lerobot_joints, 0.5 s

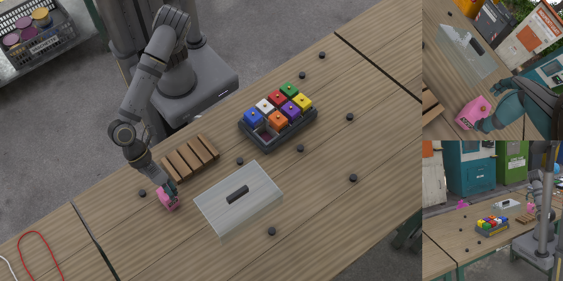R joints -4 25 -61 106 67 59 -94, 420 -258 109, 0 1 -100, 99 11 0, 62, tips 13 2 105, 20 77 105, 6 77 105. Torso joints 521. Base. Camera 1025 -375 1285, -47 23 -85, 57 81 -10
{"j1.pos": -3.5, "j2.pos": 25.3, "j3.pos": -60.7, "j4.pos": 106.5, "j5.pos": 67.2, "j6.pos": 58.8, "j7.pos": -94.3, "grip.pos": 77, "thumb_x.pos": 12.9, "thumb_y.pos": 2.2, "thumb_z.pos": 104.6, "index_x.pos": 20.4, "index_y.pos": 76.9, "index_z.pos": 105.2, "middle_x.pos": 5.6, "middle_y.pos": 76.9, "middle_z.pos": 104.9, "t1.pos": 520.8, "forward.pos": 0.0, "left.pos": 0.0, "turn_left.pos": 0.0}

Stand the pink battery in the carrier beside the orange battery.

{"j1.pos": -1.5, "j2.pos": 27.1, "j3.pos": -59.0, "j4.pos": 106.8, "j5.pos": 69.6, "j6.pos": 58.1, "j7.pos": -96.5, "grip.pos": 77, "thumb_x.pos": 12.9, "thumb_y.pos": 2.1, "thumb_z.pos": 104.6, "index_x.pos": 20.4, "index_y.pos": 77.1, "index_z.pos": 105.2, "middle_x.pos": 5.5, "middle_y.pos": 77.1, "middle_z.pos": 104.9, "t1.pos": 520.8, "forward.pos": 0.0, "left.pos": 0.1, "turn_left.pos": 0.0}
